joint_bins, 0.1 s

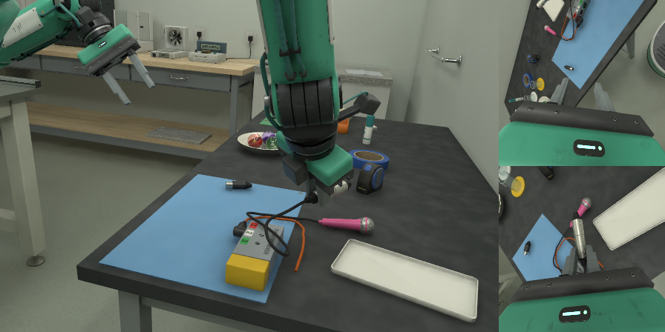R joints -19 146 -32 123 -67 -8 50, 488 -519 117, 55 0 -83, -40 -88 -26, 18. L joints 75 19 -63 105 -99 75 -66, 540 -100 215, 10 -63 -77, -51 63 -58, 50. Torso joints 579. Camera -86 -675 380, 84 41 -36, 46 -88 6

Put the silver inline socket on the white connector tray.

126 128 129 127 173 130 89 0 128 128 128 128 128 128 128 117 128
